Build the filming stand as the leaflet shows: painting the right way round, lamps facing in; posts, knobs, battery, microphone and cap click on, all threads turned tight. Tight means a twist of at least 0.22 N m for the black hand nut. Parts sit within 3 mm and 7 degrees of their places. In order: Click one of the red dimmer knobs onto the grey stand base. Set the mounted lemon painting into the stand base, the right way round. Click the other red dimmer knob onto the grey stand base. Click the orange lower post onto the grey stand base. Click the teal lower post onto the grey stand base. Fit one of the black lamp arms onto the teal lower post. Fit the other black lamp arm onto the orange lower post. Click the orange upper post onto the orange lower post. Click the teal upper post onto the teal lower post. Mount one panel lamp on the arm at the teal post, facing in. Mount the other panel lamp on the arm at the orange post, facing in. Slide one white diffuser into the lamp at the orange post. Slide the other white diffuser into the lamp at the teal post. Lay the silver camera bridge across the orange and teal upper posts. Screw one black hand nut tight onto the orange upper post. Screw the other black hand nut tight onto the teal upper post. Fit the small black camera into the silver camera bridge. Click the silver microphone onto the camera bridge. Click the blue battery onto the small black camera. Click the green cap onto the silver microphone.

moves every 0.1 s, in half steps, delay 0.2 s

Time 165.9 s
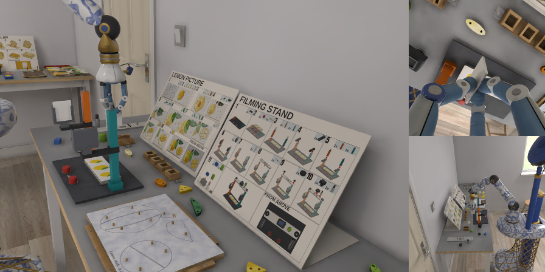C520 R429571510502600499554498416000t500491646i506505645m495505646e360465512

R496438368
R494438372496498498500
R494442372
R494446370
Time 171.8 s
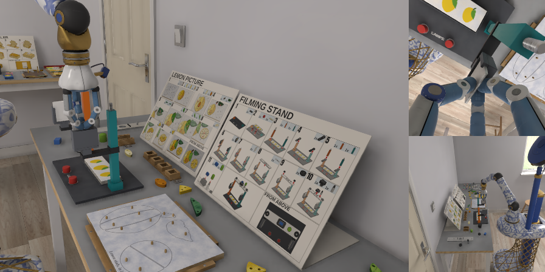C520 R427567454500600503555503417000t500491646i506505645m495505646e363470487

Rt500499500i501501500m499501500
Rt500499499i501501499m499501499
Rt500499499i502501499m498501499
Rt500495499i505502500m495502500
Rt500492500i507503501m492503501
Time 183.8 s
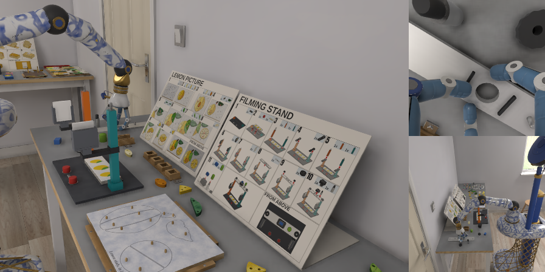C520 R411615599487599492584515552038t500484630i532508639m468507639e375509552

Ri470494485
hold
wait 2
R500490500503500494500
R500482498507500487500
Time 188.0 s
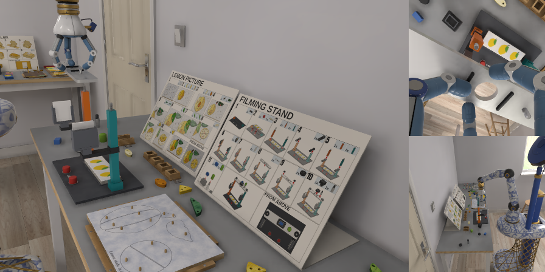C520 R406541505500600499556499417038t500484631i532506639m468505639e332451507

R561516455494498497500
R560524457494498497500
R541532467496500496500
R520534482
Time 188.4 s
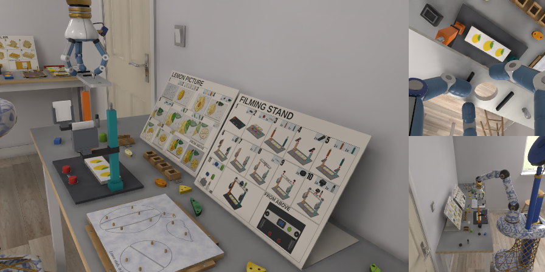C520 R419544496501600496556496418038t500484631i532506639m468505639e344455507

R507522493498500498500
hold
hold
R500496500500500498500
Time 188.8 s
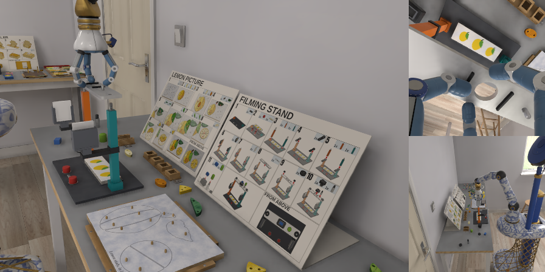C520 R423550493502600494556494418038t500484631i532506639m468505639e348457507

hold
hold
R498502500
R498506500
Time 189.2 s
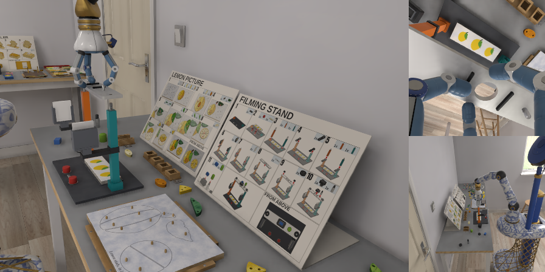C520 R423550493503600494556494418038t500484631i532506639m468505639e348457507

R500506500
R500504500
R500502500
R500502500
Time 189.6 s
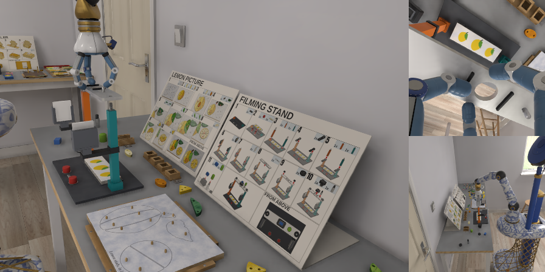C520 R423551493503600494556494418038t500484631i532506639m468505639e348458507

R500502500
R498502500
R498502500
hold
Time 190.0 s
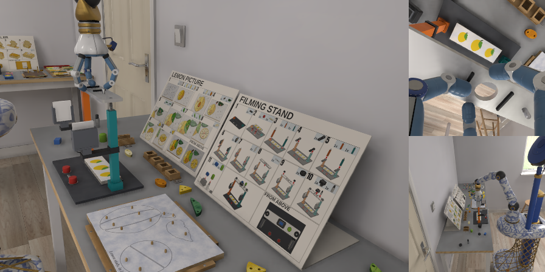C520 R423552493503600494556494418038t500484631i532506639m468505639e349458507

R500502500
R500504498
R500506498502500502500
R500506500
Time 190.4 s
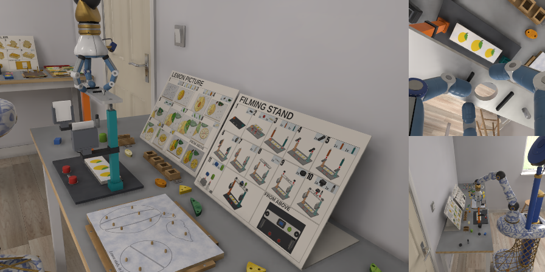C520 R423553493503600494556494418038t500484631i532506639m468505639e349458507

R500508500
R498508500t500500501
R500508500
R500506500
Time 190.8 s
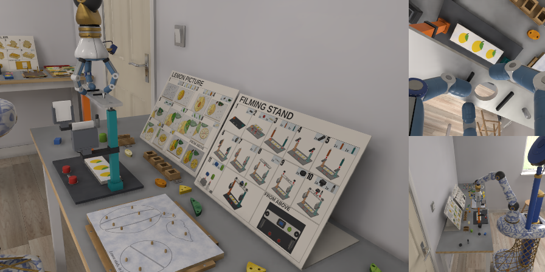C520 R423555493502600495556495418038t500484630i532506639m468505639e350459507

R500506500
hold
R500500500
hold
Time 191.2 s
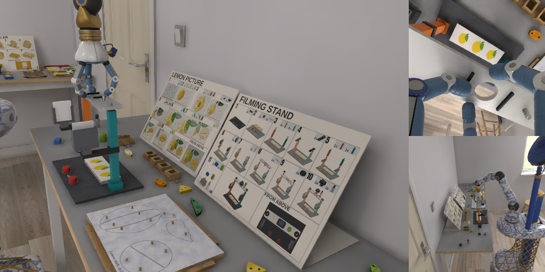C520 R423557493502600495556495418038t500484631i532506639m468505639e351459507

hold
R500500498509500505500t500498503i471494486m528495486
R500500498515500510500t500494505i477497492m522498492
R502498496517500512500t500483512i492505502m508506502
R502498498517500512500t500475514i505513507m495514507
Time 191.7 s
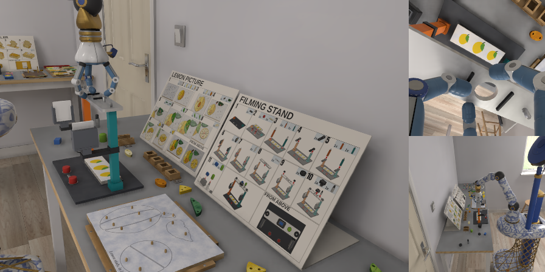C520 R423557492499600499556500417038t500484632i532506639m468505639e353460506

R500502498519500512500t500474512i508515507m492516507
R502506498517500510500t500481506i510514505m490515505
R502506498511500507500i507511503m493512503
R500502502t500493500i500504500m499504500
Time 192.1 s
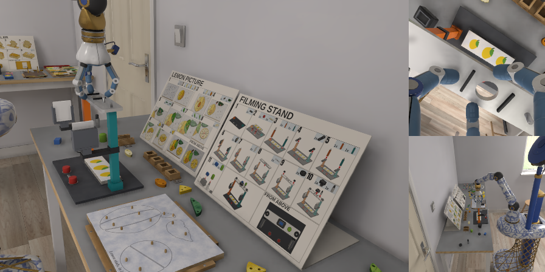C520 R423556492490599513556516418064t500461645i537517646m464517646e358463502

Rt500498499i498500500m502500500
R500498500t500501500i497498499m502497499
R500498498t500503500
hold
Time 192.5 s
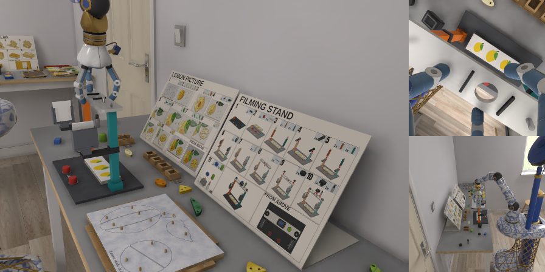C520 R423557493488598515555519419076t500453646i539523647m461524647e359464501

Rm501500500
hold
R500496500
R500480500
R500462500
